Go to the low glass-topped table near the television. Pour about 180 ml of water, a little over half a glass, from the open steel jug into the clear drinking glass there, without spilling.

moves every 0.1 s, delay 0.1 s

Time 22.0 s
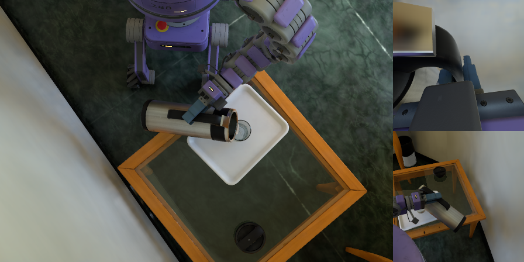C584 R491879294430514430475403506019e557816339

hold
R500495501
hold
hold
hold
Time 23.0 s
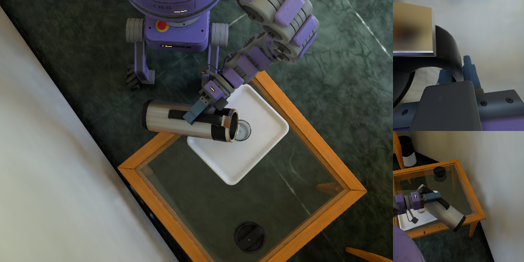C584 R492879294429513430476403506019e557816339

hold
hold
hold
hold
hold
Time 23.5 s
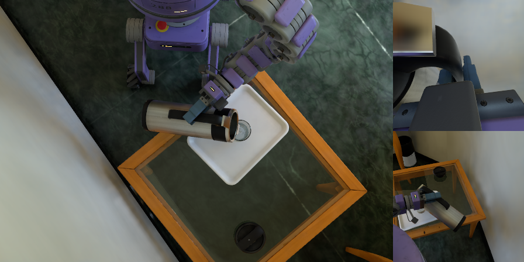C584 R492879294429513430476403506019e557816339

hold
hold
hold
hold
hold
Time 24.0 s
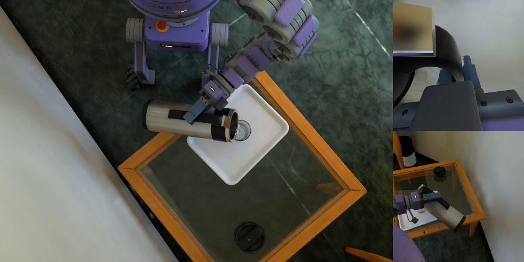C584 R492879294429513430476403506019e557816339

hold
hold
hold
hold
hold
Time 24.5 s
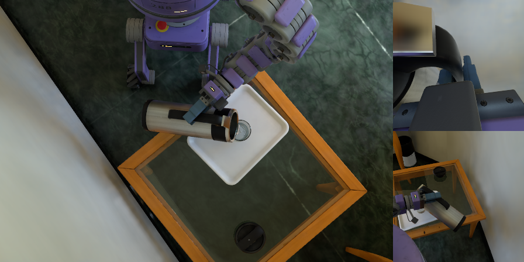C584 R492879294429513430476403506019e557816339

hold
hold
R499496501
R497499502499500500500
R495502502499500498500
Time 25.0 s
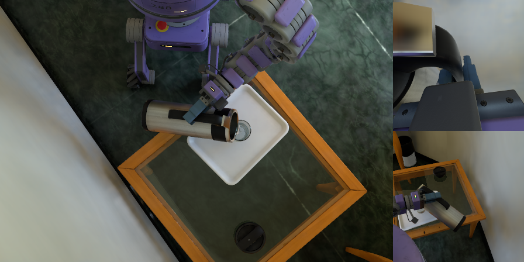C584 R492879294430513430475403506019e557816339

R493505502499500496500
R492506502499500495500
R491504503498501494500
R492500502498501494500
R493495502499500496500
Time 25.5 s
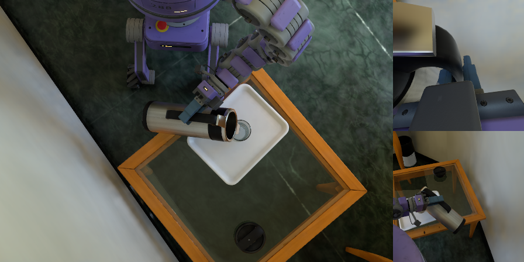C584 R488883294432521430463408508019e553816336

R494493503499500497500
R496493502
hold
R500496501
hold
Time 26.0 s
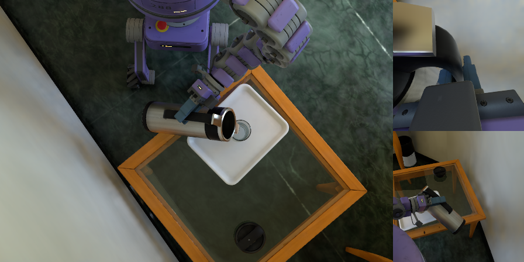C584 R486883294433524430458410509019e552814336

hold
R500495501499500500500
hold
hold
hold
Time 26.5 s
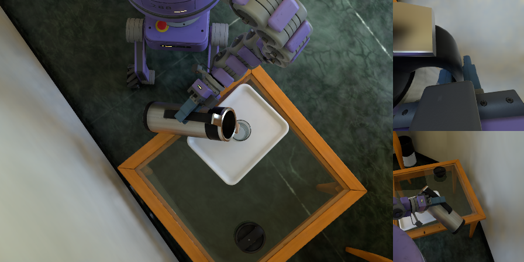C584 R486883295433525430457410509019e552814336

R500496501500500501500
hold
hold
hold
hold
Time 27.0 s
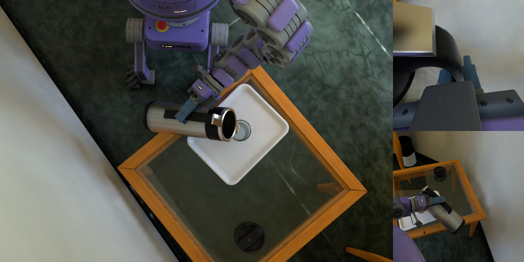C584 R486883294433525430457410509019e552814336

hold
hold
hold
R497494498499500499500
R495491494499501496500
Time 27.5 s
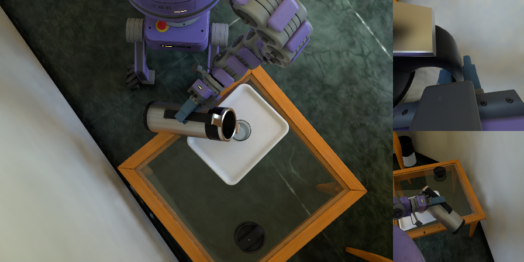C584 R486883294433525430457410509019e552813335

R495489485499502495500
R497488476498503494500
R498488469498504493500
R501488464498504493500
R503489459498505493500
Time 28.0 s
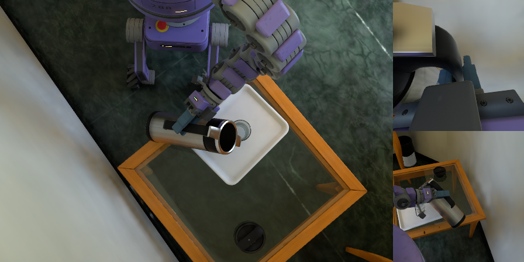C584 R485879282433534434446417512019e544800321

R503491458498505492500
R503492459497505491500
R502492459496505490500
R502496459496505489500
R499500462495505488500
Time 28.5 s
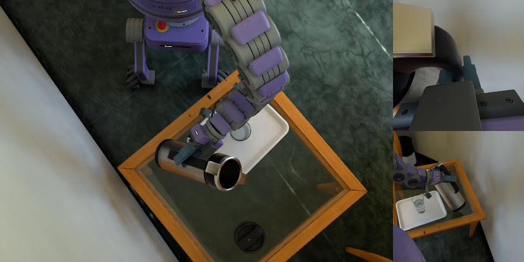C584 R486877256433544440433429524019e534792306

R496507468494504488500
R493514478494503487500
R489517490494502487500
R487515500495501488500
R487510505496500489500
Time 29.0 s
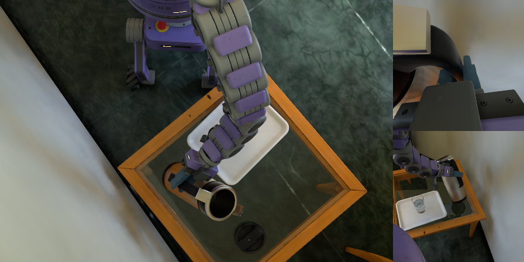C584 R482885244438551440423446534019e523796299

R487506508496500490500
R486503509496500490500
R486502508496500491500
R486502508496501491500
R486502509496501490500
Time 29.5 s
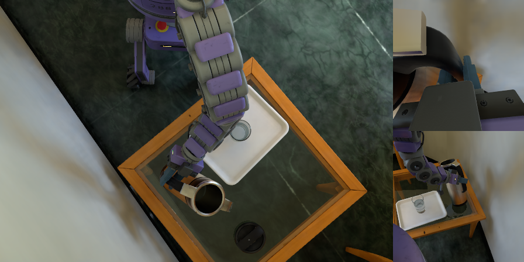C584 R474889247447556436416461537019e512796298

R485504509495500490500
R485506507495500490500
R485507508496500490500
R486508507496500491500
R486507507496500492500
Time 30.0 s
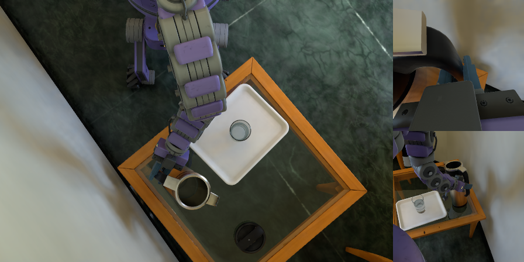C584 R465894252458559432410481539019e498797298

R488507506497500492500
R489507505498500493500
R490507505498500494500
R491506505498500495500
R493504505498500496500
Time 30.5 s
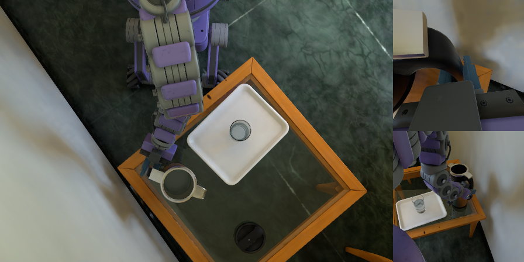C584 R459898254466561428408495539019e486801299

R494502504498500497500
R496502502499501498500
R497500501500501499500
hold
hold
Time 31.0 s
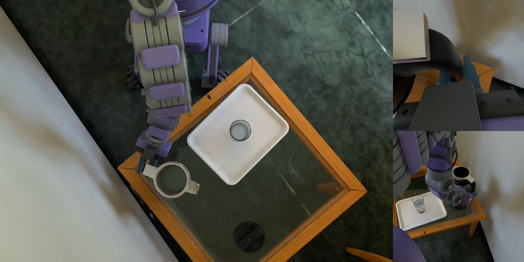C584 R457900255469561427408500539019e482803299

hold
R499498500500501499519
hold
R500499501
hold
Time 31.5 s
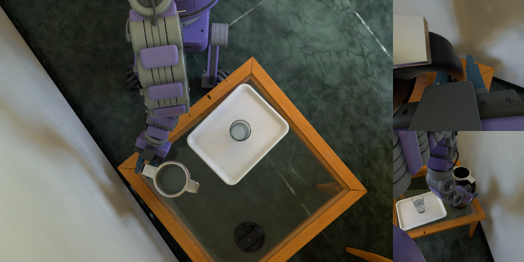C584 R457900255469561427408501540038e482803299

hold
hold
R501497504
R504494510e509497505
R507491516
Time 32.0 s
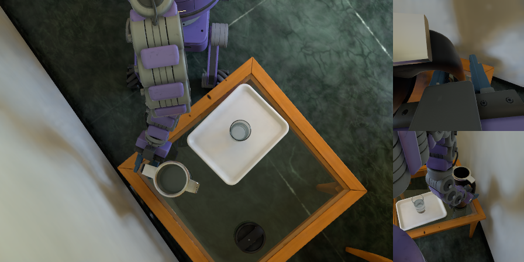C584 R458900256468561427408500540038e484802300

R508490521e522495509
R511489526e532494512
R513484531e537493515
R515478533500500501500e538489515
R515473536e540487517
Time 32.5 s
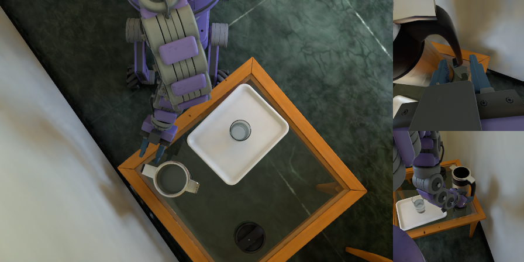C584 R464893270469562427408501540038e499797307

R515472534
R512476530
R509481522
R506486514
R503492509
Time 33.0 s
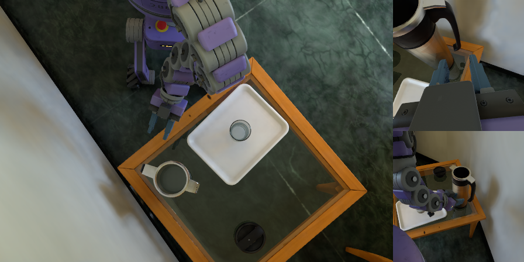C584 R471881286469561428408500540038e513791315

hold
hold
R499499501
hold
hold
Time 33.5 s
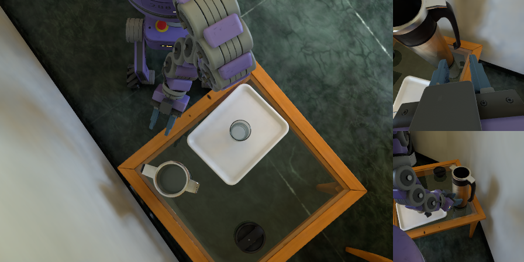C584 R471880287468561428408500540038e514791315

hold
hold
hold
hold
hold
